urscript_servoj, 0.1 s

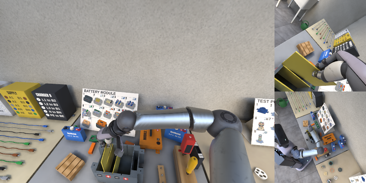R joints 109 46 78 120 -91 -48 16, 443 16 219, 6 1 -100, 50 86 4, 0, tips 12 33 105, 19 42 105, 6 45 105, -8 36 47. Torso joints 824. Base. Head -18 32. Camera 137 -29 669, 81 -26 -53, -30 -95 0
servoj([1.8996, 0.8089, 1.3624, 2.0858, -1.5841, -0.8331, 0.2829])
rq_move(255)
set_thumb([0.012, 0.033, 0.105])
set_index([0.019, 0.042, 0.105])
set_middle([0.006, 0.045, 0.105])
set_ring([-0.008, 0.036, 0.047])
set_torso([0.824])
set_base([0.000, 0.000, 0.0000])
set_head([-0.3098, 0.5544])

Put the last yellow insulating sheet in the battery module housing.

servoj([1.8884, 1.0503, 1.3613, 2.1777, -1.4484, -0.8573, -0.0282])
set_thumb([0.016, 0.049, 0.099])
set_index([0.019, 0.037, 0.103])
set_middle([0.005, 0.040, 0.102])
set_base([0.000, 0.000, -0.0001])
